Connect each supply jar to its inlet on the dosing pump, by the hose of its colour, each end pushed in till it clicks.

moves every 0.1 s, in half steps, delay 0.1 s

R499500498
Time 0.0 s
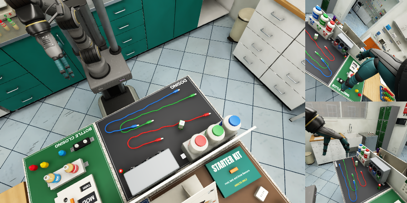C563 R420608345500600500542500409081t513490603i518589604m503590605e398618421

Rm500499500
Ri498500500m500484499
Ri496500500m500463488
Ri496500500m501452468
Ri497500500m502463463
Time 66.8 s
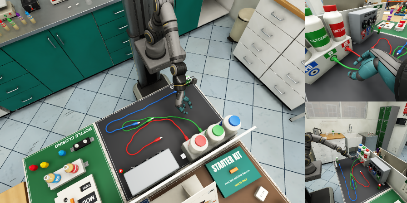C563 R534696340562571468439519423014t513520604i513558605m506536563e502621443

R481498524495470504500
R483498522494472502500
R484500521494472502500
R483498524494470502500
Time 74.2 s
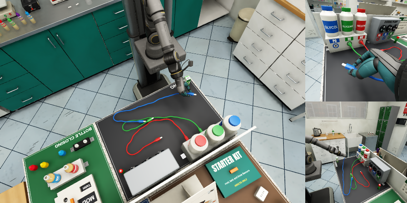C563 R539696360561578487468509406005t515526605i513549606m506537553e496618456

R536506467506538500500
R541502463506544500500
R546502459506548500500
R549504455506550500500
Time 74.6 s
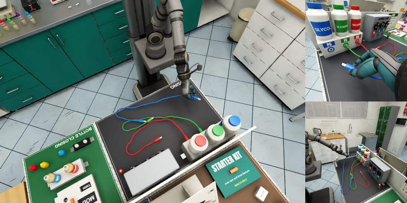C563 R546696354556579475445513417005t515526605i513549606m506537553e522624459

R550508453507550502500
R552514450507550502500
R552522446507550502500t502516495i503484494
R552532441507550502500t502519493i503482492
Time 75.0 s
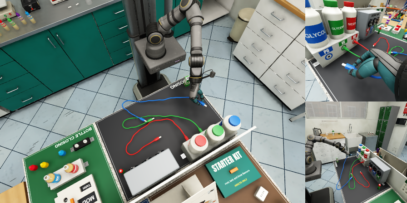C563 R553697346549580466427516433005t515526605i514549606m506537553e545644459

R554544434506550500500t502521492i503479490
R551554433504542500500t502524491i502476488
R545556438503528501500t504526489i502474486e513576422
R533546451t505527488i504473486e499542441
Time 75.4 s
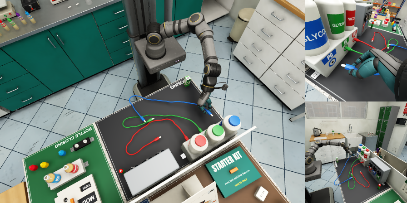C563 R562705336539582458413517453004t514526605i514548606m506537553e553661447

R518528469i505474486
Rt503521492i504481491
R502502495t500513496i502487495m500501499
hold
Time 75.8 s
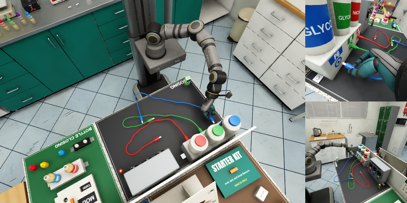C563 R564709332538582457412517455004t517526604i513549606m506538552e552664443

hold
hold
hold
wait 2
R500500489502492499500
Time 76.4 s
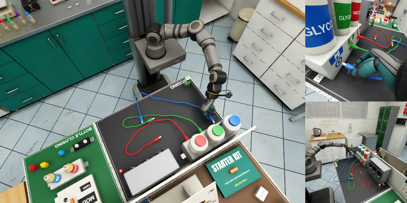C563 R564709332538582457412517455005t516526605i513549606m506538552e552663443

R502500482504486500500
R502500478503486501500
R504500481
R505500485t499513496m500500501
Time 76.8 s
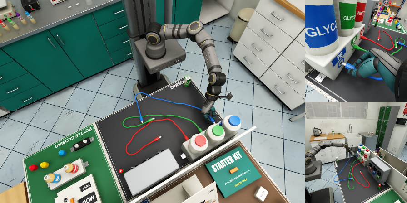C563 R565709329540583460415517449005t516526605i513549606m506538552e551663440

R505500490
R503500492
hold
hold
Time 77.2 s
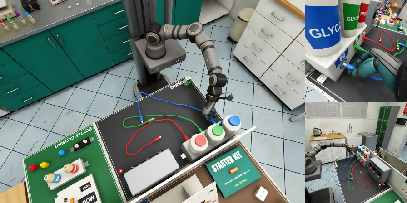C563 R566709328540583461416517449005t515526605i513549606m506538553e550663438

Rt501516495i503484494
Rt501518494i504481492
Rt501521492i504479490
Rt502524490i505475488
R502498495t502527489i506473486
R505498492
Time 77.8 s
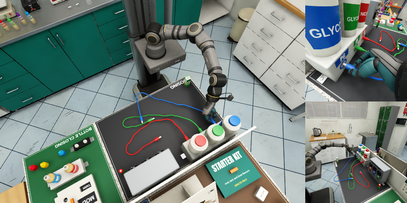C563 R566709328540583461416517449004t515527604i513549606m506538553e550664438

R506498489
R508500488
R510500488
R510500488
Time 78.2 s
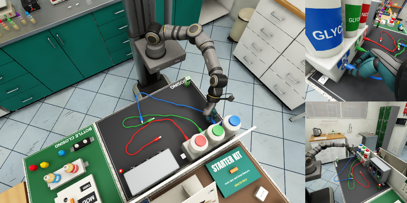C563 R566709327540583461416517449004t514527605i513549606m506538553e550664437

hold
hold
hold
hold
R503500497t504520493i504479491
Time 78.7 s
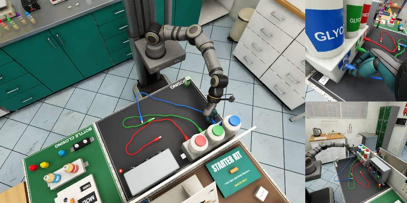C563 R566708326540583461415517449004t513527604i513549606m506538553e549665436

R500500500499500498500t501507498i501492498
R497500508492510495500t500499500i500501500
R495502515484524491500t500499500e518508536
R493506520476534488500t500498500i500501500e522510545
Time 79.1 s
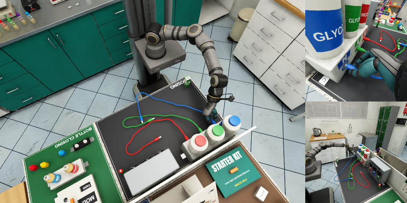C563 R566709327540580456414517453007t513526605i513552606m506538553e551665438

R492506523474536489500t500498500i500501500e520510546
R492504518479526491500t500495499i500506499m500500501e515506533
Rt500496500i500505499m500500502
Rt500498500i500504499m500499504
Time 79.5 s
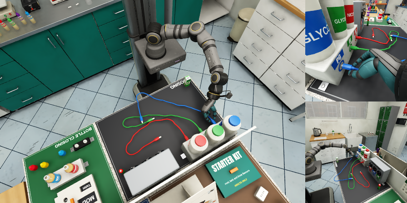C563 R565709330536572441408517465012t513522604i513555605m506538554e553666444

Ri500501500m500498507
R500498500500502500500t500501500
hold
Rm499500502
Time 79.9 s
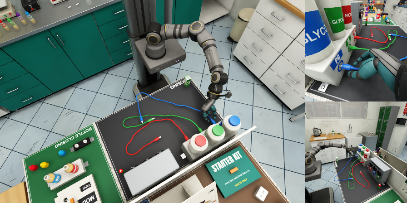C563 R565709330535572440408517466012t513522604i513557605m506536560e553666445

R497500499m499500502
hold
hold
R496502500
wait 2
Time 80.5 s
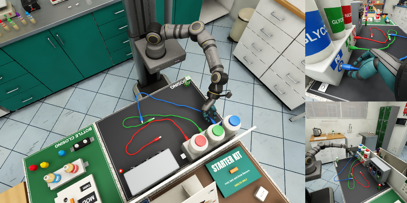C563 R565709330535572440407517466012t513522604i513557605m505536562e554666445

R497500499
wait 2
Rt500505500i500495500
R497500497500498500500
Ri500495500
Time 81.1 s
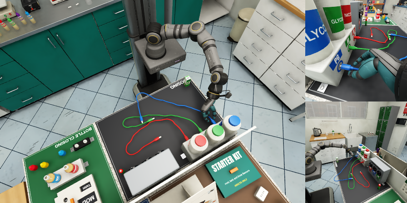C563 R565709330535572440408517466007t513525604i513554606m505536562e553666445

Rt499504500i500494500
R499500498t499504500i500494500
Rt500505500i501494500
R503498497t500505500i501494500
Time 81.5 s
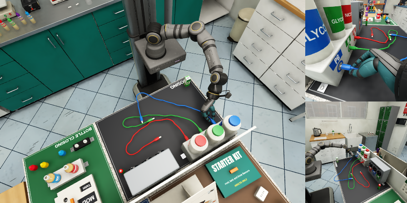C563 R565710330536572440408517465001t512528605i513547606m505536562e553666444

R507494495t501504499i501495499
R510494492t501509497i501490496m500500498
R511496489t503514495i503484493m501500497
R514498486t504517493i504481491e493498481
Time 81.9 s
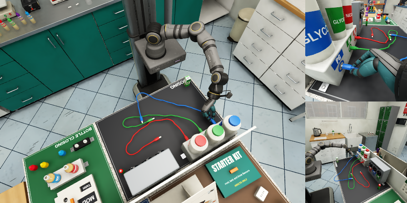C563 R566709329535572441408517466000t511531604i514547606m505536561e553667444

R518498485t504520491i504477489m500500497e492496479
R523498481t504521491i503475488m500500497
R523500481t505521490i505474487
R524500478m500500497
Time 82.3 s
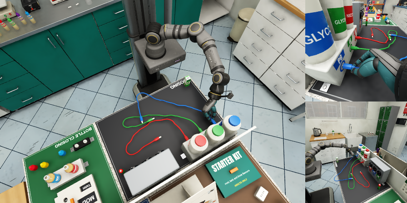C563 R567709328535573441407517466000t510534603i513548606m505536557e552666441

R523500481
R523498481
R523498481m500500498
hold
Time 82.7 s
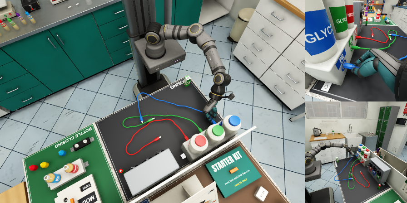C563 R567709328534573441407517467000t510535602i513549606m505537555e552667440

hold
Rm500501499
hold
R519498482
R509498490
R499498496
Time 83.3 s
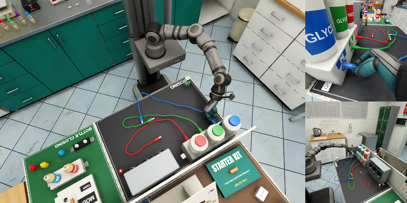C563 R567709328534573441407517467000t510536602i513549607m505538553e552667440

R491498499
R487496501
R487496501
hold
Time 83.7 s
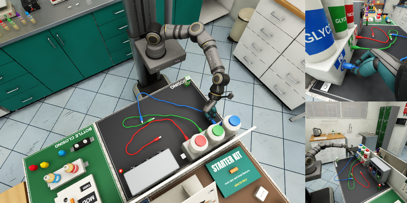C563 R566709328535572441408517466000t511534603i514546606m505538553e553665442

hold
R496494501500500500500
hold
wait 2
Re490472495
